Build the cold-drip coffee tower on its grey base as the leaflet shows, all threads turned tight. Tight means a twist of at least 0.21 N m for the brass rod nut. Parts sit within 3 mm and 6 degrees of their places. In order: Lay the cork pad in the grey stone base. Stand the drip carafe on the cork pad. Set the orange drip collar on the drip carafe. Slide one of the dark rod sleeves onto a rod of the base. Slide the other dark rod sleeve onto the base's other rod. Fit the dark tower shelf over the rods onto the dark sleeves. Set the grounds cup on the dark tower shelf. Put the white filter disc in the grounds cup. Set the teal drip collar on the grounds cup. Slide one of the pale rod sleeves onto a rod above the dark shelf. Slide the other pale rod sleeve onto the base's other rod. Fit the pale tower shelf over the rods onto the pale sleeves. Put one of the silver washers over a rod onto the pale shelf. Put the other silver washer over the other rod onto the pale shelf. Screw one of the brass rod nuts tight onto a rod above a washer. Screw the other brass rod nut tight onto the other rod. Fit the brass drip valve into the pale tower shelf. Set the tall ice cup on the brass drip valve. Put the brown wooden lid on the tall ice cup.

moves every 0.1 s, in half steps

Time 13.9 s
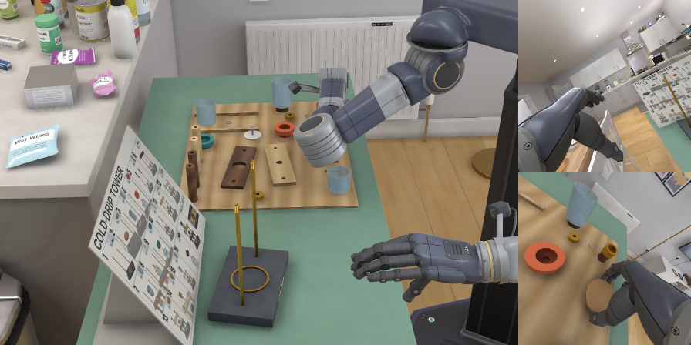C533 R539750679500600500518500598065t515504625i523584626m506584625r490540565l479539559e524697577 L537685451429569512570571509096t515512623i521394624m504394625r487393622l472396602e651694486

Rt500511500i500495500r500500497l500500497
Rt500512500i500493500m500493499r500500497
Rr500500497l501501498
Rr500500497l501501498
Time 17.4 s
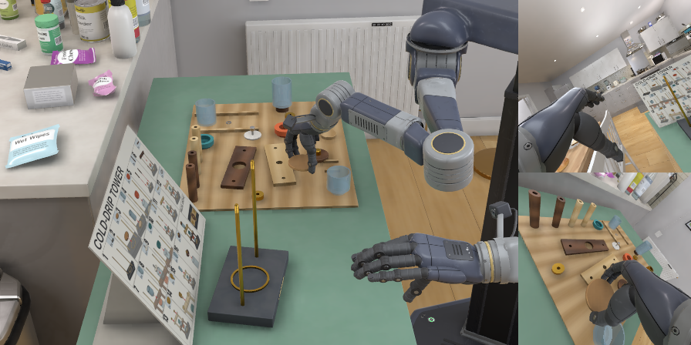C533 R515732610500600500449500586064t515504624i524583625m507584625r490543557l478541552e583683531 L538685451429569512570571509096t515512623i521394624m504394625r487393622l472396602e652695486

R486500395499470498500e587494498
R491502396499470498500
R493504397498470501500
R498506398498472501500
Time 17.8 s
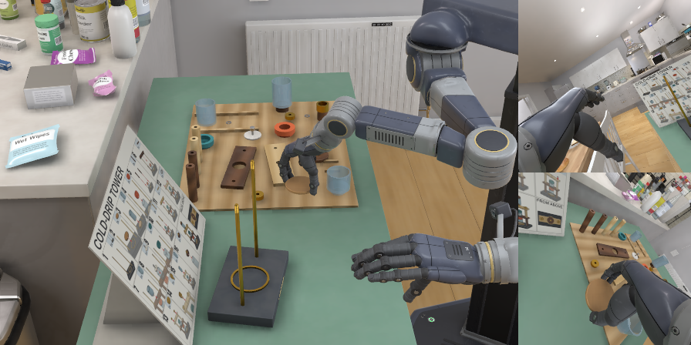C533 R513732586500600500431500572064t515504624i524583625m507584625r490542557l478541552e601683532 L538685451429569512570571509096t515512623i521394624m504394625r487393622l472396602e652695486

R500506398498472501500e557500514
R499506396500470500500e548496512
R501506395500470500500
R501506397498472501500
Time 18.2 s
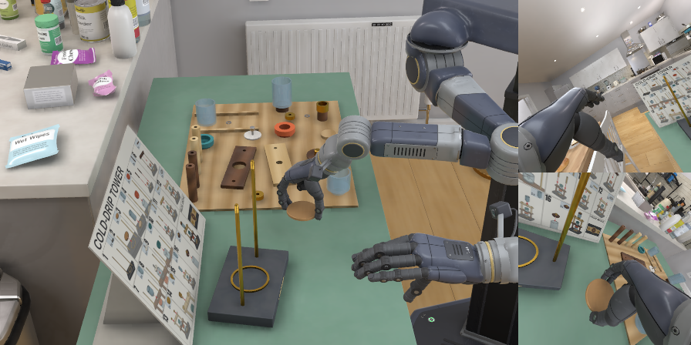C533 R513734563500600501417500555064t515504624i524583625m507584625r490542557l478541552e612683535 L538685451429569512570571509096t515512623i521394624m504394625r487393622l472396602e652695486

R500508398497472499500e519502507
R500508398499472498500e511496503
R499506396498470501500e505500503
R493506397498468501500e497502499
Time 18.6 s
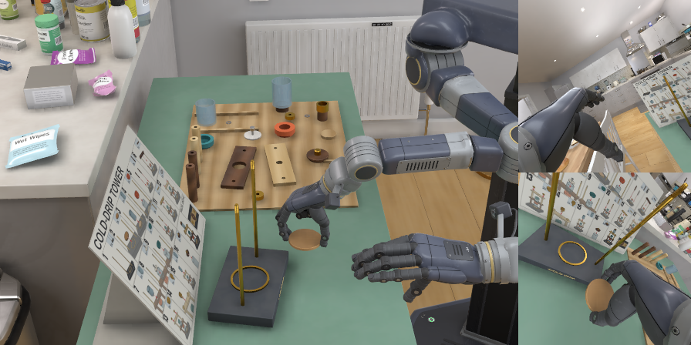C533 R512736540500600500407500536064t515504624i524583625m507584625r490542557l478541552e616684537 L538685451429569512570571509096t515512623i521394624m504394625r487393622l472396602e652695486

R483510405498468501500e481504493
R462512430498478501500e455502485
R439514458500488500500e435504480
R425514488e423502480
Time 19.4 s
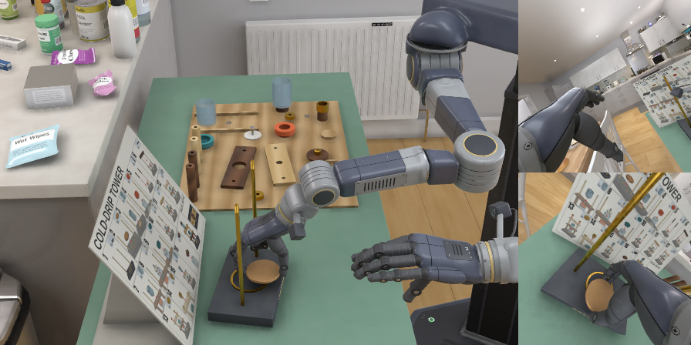C533 R488741525501600500402500518064t515504624i524583625m507584625r490542557l478541552e592684532 L538685451429569512570571509096t515512623i521394624m504394625r487393622l472396602e652695486

R471512507
R485508505
hold
hold
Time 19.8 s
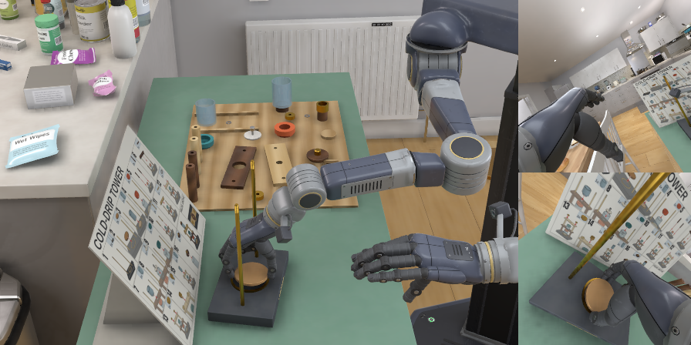C533 R484743526500600500402500518064t515504624i524583625m507584625r490542557l478541552e588685532 L538685451429569512570571509096t515512623i521394624m504394625r487393622l472396602e652695486

hold
hold
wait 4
R499502504502500499500
R495504506504500499500
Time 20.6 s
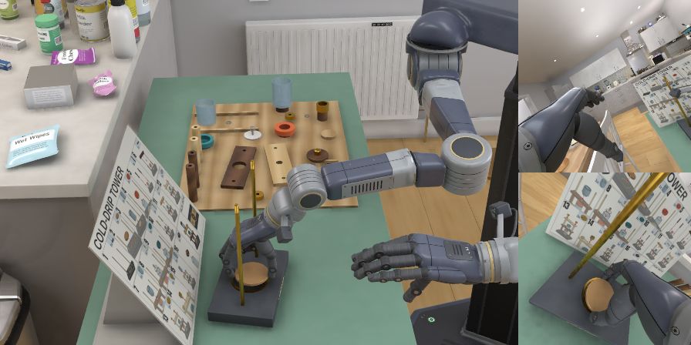C533 R484744526500600501402500518064t515504624i524583625m507584625r490542557l478541552e588686532 L538685451429569512570571509096t515512623i521394624m504394625r487393622l472396602e652695486

R497506505
R499506503
R501504502
hold
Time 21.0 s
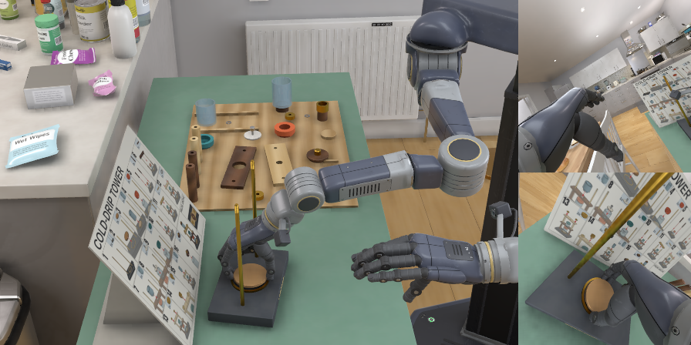C533 R483745526501600502402500518064t515504624i524583625m507584625r490542557l478541552e587687532 L538685451429569512570571509096t515512623i521394624m504394625r487393622l472396602e652695486

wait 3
Rt500504500i500498500m500498500
Rt500501500i500499500m500499500
Rt500499500i500502500m500502500
Rt500498500i500503500m500503500
Rt500496500i500504500m500505500
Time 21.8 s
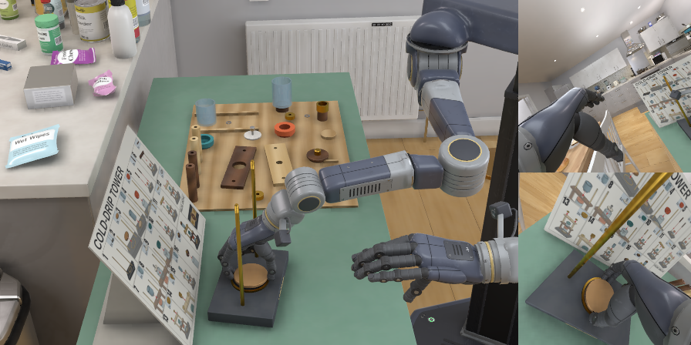C533 R484745526501600502402500518068t515502624i524585625m507585625r490542557l478541552e587687532 L538685451429569512570571509096t515512623i521394624m504394625r487393622l472396602e652695486

Rt500494500i500509500m500511500r500499502l500500502
Rt500496500m500511500r500500504l500499504
Rt500501500m500506500r500499503
Rt500502500m500501500r500497504l501498505
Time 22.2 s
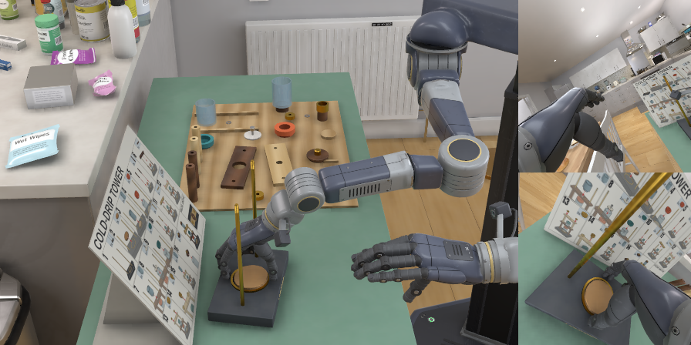C533 R483745526501600502402500518082t515498624i524594625m507596625r490542560l478540555e587687532 L537685451429569512570571509096t515512623i521394624m504394625r487393622l472396602e652695486

Rm500499500r500498504l501499503
R504488501r500499503l501499503
R508470500r500500502
R532464496r500500502
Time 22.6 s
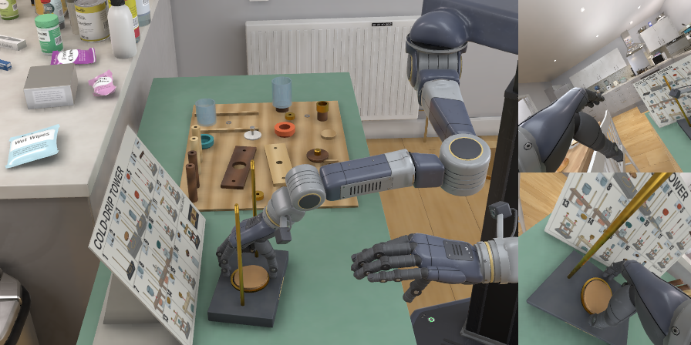C533 R484742526501600502402500518080t515499624i524594625m507595625r490539564l479539559e588686532 L537685451429569512570571509096t515512623i521394624m504394625r487393622l472396602e652695486

R568474489e559488501
R590482499r500501501e580492507
R592482526500502500500e586494513
R573484559500504500500e567494515
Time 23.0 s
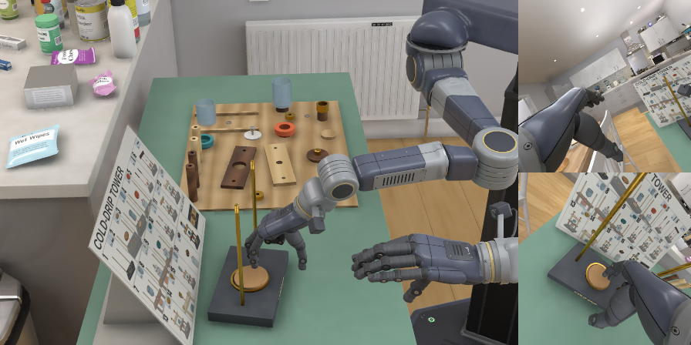C533 R501738527500600501402500519080t515499624i524594625m507595625r490540566l479539560e605683533 L538685451429569513570571509096t515512623i521394624m504394625r487393622l472396602e652695486

R544488589501506497500e538490509
R523492606501506497500e518490503
R515492608500506500500e502486499
R511490610500506500500
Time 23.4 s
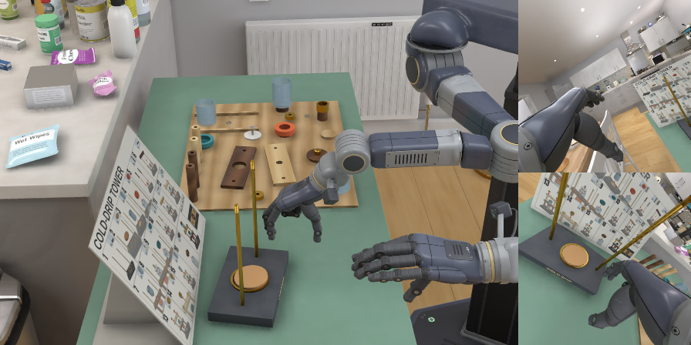C533 R508735548501600501403500523080t515499624i524594625m507595625r490540566l479539560e611681535 L538685451429569512570571509096t515512623i521394624m504394625r487393622l472396602e652695486

R509490610500506500500
R503490610500504500500
R495492611500504500500
R486492609500506500500e420504485
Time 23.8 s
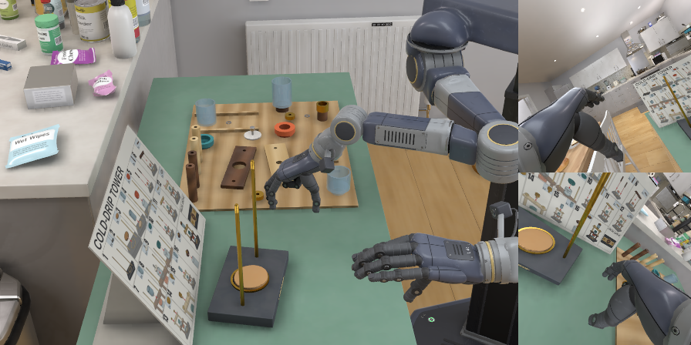C533 R509733572501600501404500527080t515499624i524594625m507595625r490540566l479539560e603681532 L538685451429569512570571509096t515512623i521394624m504394625r487393622l472396602e652695486

R481492608502506499500e401506491
R477492608500506500500
R473492607500506500500
R470492606500506500500
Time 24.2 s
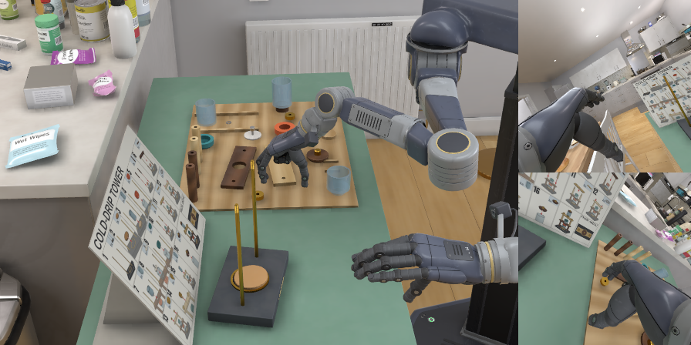C533 R503732595501600501405501531080t515499624i524594625m507595625r490540566l479539560e578683532 L538685451429569512570571509096t515512623i521394624m504394625r487393622l472396602e652695486

R465492603500506500500e372508532
R461490602500506500500e375504543
R461490602501506502500e383502555
R458492601501506502500e392498565
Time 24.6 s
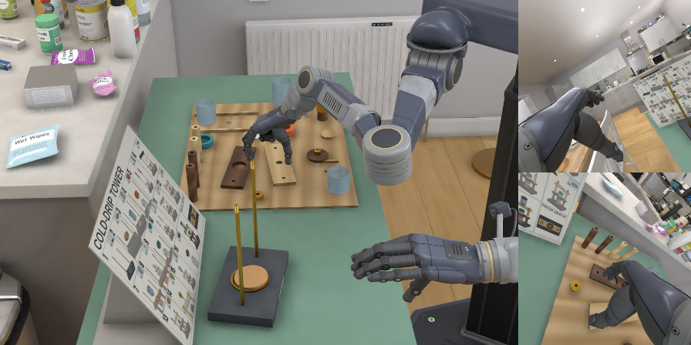C533 R495730618501600501406501535080t515499624i524594625m507595625r490540566l479539560e550684542 L537685451429569512570571509096t515512623i521394624m504394625r487393622l472396602e652695486

R456492600500506500500e402496570
R456492600500506500500e413496577
R455492598501506502500e425498582
R455490598501506502500e435494581
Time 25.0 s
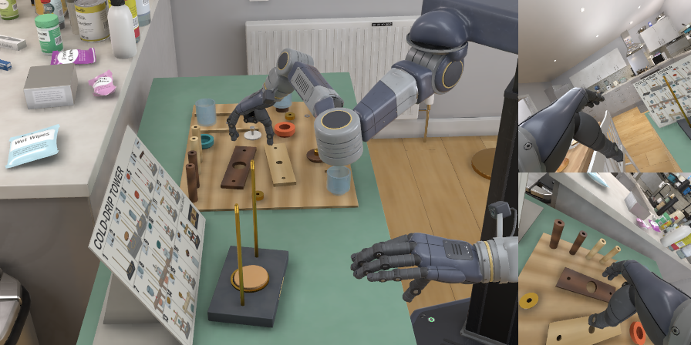C533 R484729639501600500408501539080t515499624i524594625m507595625r490540566l479539560e530683559 L537685451429569512570571508096t515512623i521394624m504394625r487393622l472396602e652695486

R457490597501506502500e443490585
R455490598501506502500e451492586
R455492598501506502500e458488588
R455492598501506502500
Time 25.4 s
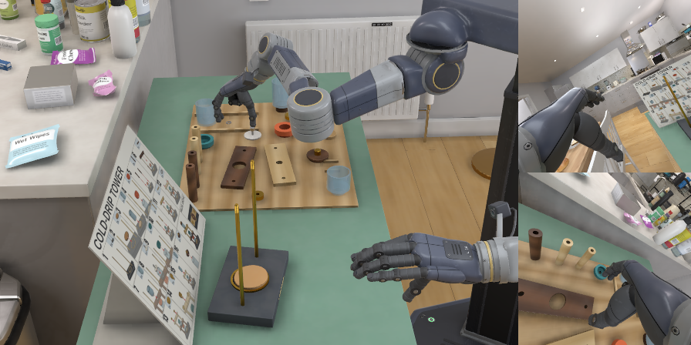C533 R474727661501600500410501543080t515499624i524594625m507595625r490540566l479539560e518681580 L537685451429569512570571508096t515512623i521394624m504394625r487393622l472396602e652695486

R454490596501506502500
R454490596501508502500
R454490596501508504500e487488594
R454490596501506504500e494484600
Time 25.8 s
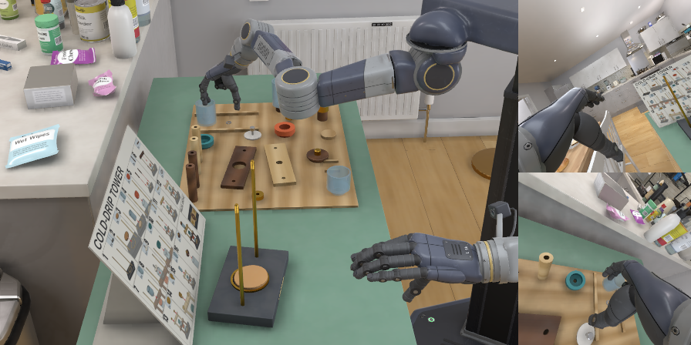C533 R464726683501600500412501547080t515499624i524594625m507595625r490540566l479539560e513678602 L537685451429569512570571508096t515512623i521394624m504394625r487393622l472396602e652695486

R453492596501506502500e504488606
R456498593501506502500e513492609
R459512584501506502500
R469526562
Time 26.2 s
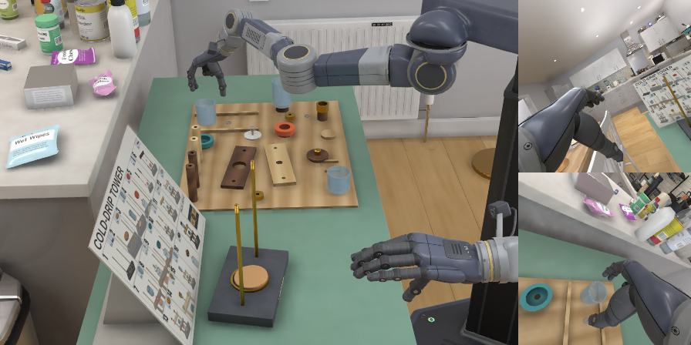C533 R454726703502600499414502551080t515499624i524594625m507595625r490540566l479539560e516676626 L537685451429569512570571508096t515512623i521394624m504394625r487393622l472396602e652695486

R484538530501502504500
R492534509
hold
hold
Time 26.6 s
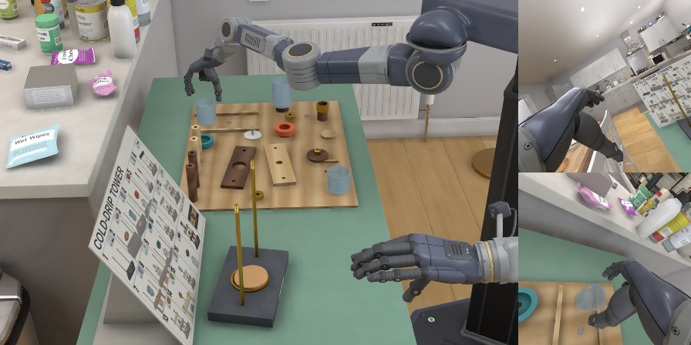C533 R451732707501600500414501551080t515499624i524594625m507595625r490540566l479539560e519679633 L537685451429569512570571509096t515512623i521394624m504394625r487393622l472396602e652695486

hold
hold
hold
R502500499
hold
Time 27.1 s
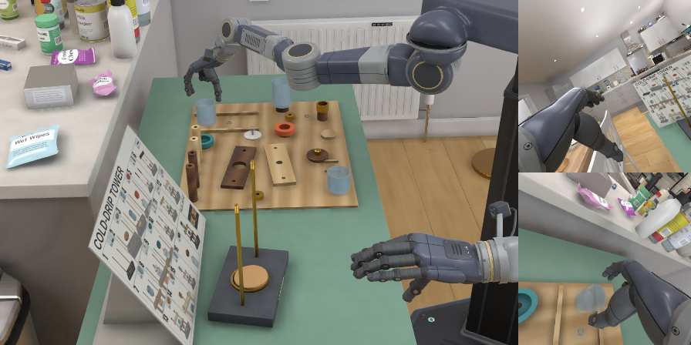C533 R451733707500600500414500552080t515499624i524594625m507595625r490540566l479539560e519679633 L537685451429569512570571508096t515512623i521394624m504394625r487393622l472396602e652695486

hold
R506496498t500502500i500499500
R505496496t500507501i500497501m500497500r500500499l500500499
Rt500504500i500497500r499500500l500501500
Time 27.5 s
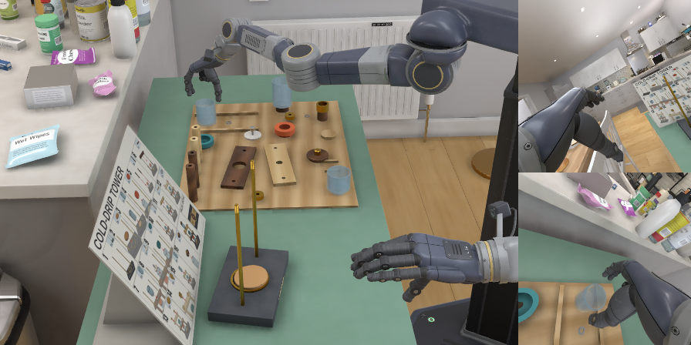C533 R451732707500600500414500551077t516501624i524593626m507594625r490540566l479539559e518679632 L537685451429569512570571509096t515512623i521394624m504394625r487393622l472396602e652695486

R504498499t500503500m500499500
Rt500506500i500497500m500497500r500501498l500500498
Rt499501500i500499500m500498500r500500501l500499500
Rt499498500
Ri500501500
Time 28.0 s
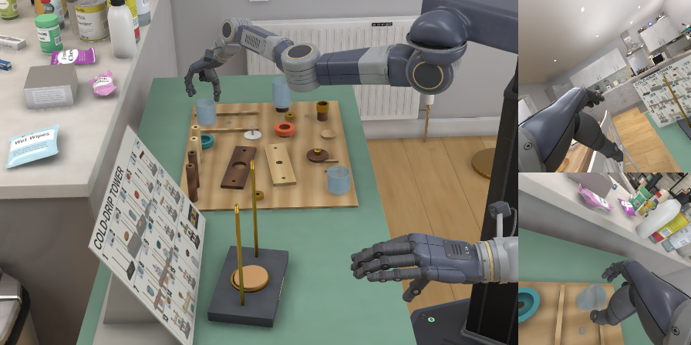C533 R452732707500600500414500551069t515506625i524589626m507591625r490540566l478539559e518679632 L537685451429569512570571509096t515512623i521394624m504394625r487393622l472396602e652695486

hold
hold
R504510499
R504522499
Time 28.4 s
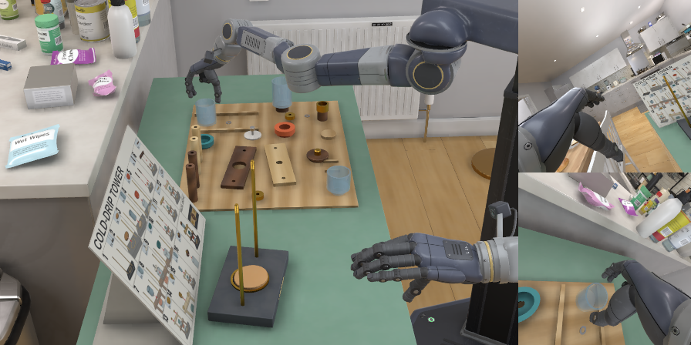C533 R452734706500600500414500551072t515504625i524590626m507591625r490540566l478539559e518680631 L537685451429569512570571509096t515512623i521394624m504394625r487393622l472396602e652695486

R502534499
R503538501
R503536501
R503524501
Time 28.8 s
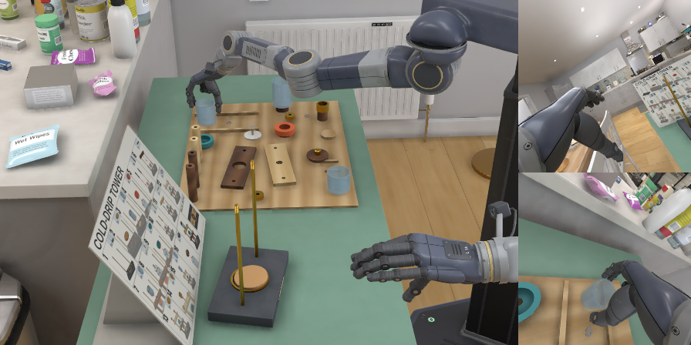C533 R451742706500600500414500551072t515504625i524590626m507591625r490540566l478539559e519684633 L537685451429569512570571509096t515512623i521394624m504394625r487393622l472396602e652695486

R504512499
hold
hold
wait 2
R501498502t500504500i500496500m500495500
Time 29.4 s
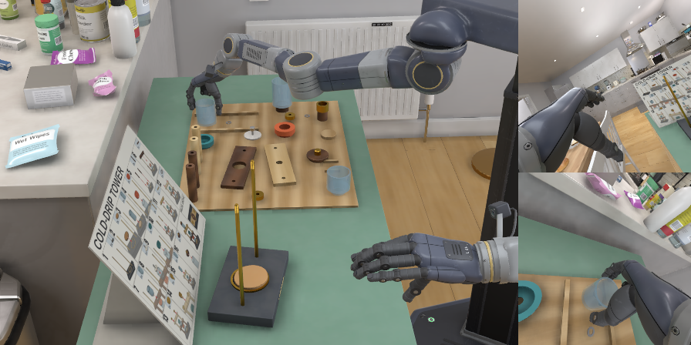C533 R452743706500600500414500551072t515504625i524590626m507591625r490540566l478539559e520685632 L537685451429569512570571509096t515512623i521394624m504394625r487393622l472396602e652695486

hold
Ri500496500m500495500
R502496499t500504500i500496500m500495500
Ri500496500m500495500
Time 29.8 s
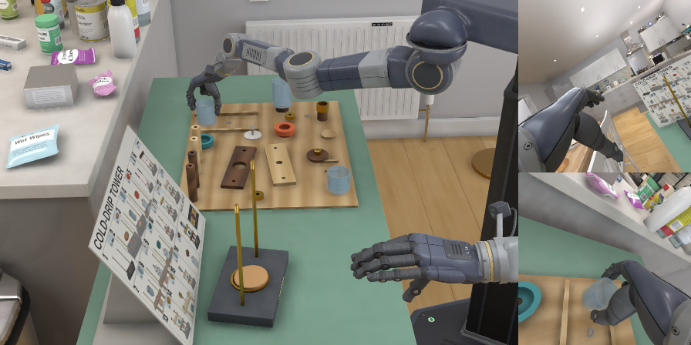C533 R451743706500600500414500552062t515508625i524585626m507584625r490540566l478539559e520685633 L537685451429569512570571509096t515512623i521394624m504394625r487393622l472396602e652695486

Rt500504500i500496500m500495500
Rt500504500i500495500m500495500
Rt500504500i500495500m500495500
Rt500499500i500495500m499500500
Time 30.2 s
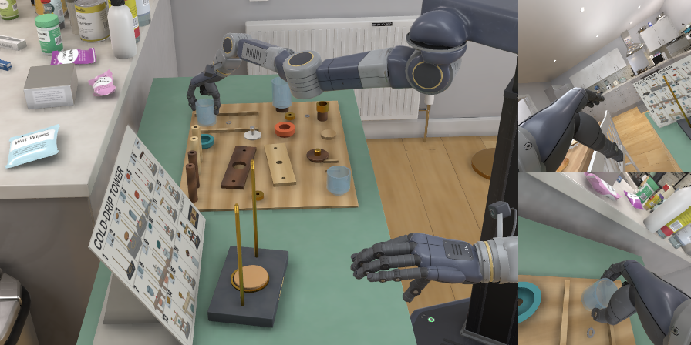C533 R451743706500600500414500551054t515511625i524579626m507579626r490540566l478539559e520685633 L537685451429569512570571509096t515512623i521394624m504394625r487393622l472396602e652695486

Rt500501500i500499500m500499500
Rt500507499i500498499m500497499r500500499
Rt501513499i499496499m500494499r500500497l501501498
R503496501t501514498i499494499m500493498l501501497
R503490501t501513499r500500497
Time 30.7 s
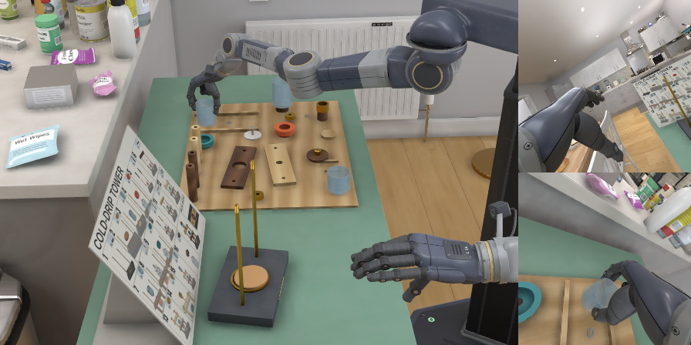C533 R451743706500600500414500551052t515512624i524579625m506579625r490540564l479539558e520684633 L537685451429569512570571509096t515512623i521394624m504394625r487393622l472396602e652695486

R503474501t501514499i499492500m500492499r500500497l501500498
R502458499r500500497l501500498
R504450499r500500497l500500498e491472492
R504452499
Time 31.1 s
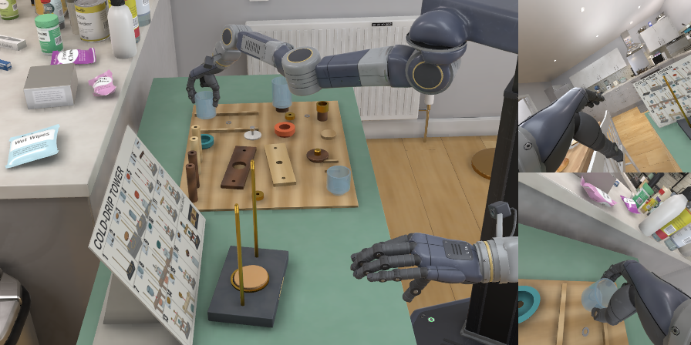C533 R451735706500600500414500551052t515512624i523578626m506578626r490540561l479540555e518681632 L537685451429569512570571509096t515512623i521394624m504394625r487393622l472396602e652695486

R504470501i500493499m500493498r500501497l500500498
R503488501
Rt500514498r500501498l500501498
hold
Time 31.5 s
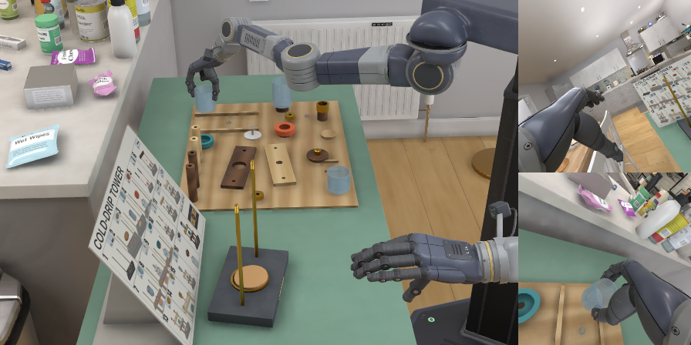C533 R451732706500600500414500551052t515511624i524578626m506578625r490541558l479540553e518679631 L537685451429569512570571509096t515512623i521394624m504394625r487393622l472396602e652695486

R505498496t500514499i499494499r500501498l500501499
R514494477500498500500t501513499i499495499m500494499l500501499
R521492454t501512499r500501499
R532490427500496500500t501511499m500495499r499502499l500501499
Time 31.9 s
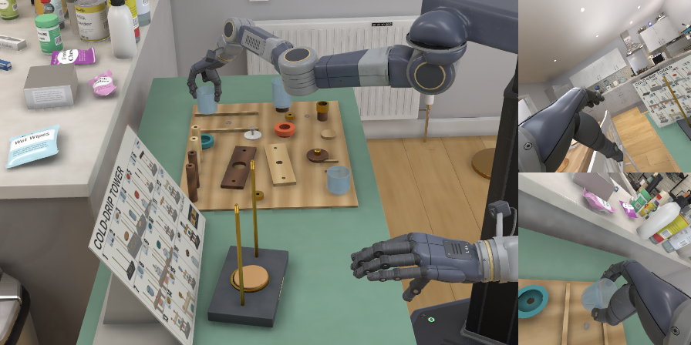C533 R453731701500600500414500551052t515511624i524578625m506578626r490542556l478541551e516679624 L537685451429569512570571508096t515512623i521394624m504394625r487393622l472396602e652695486

R543490409500494500500i500495500
R547488402500494500500i500496500e492502385
R546488400499494498500e501498389
R546488400497494499500t500510499e508500399
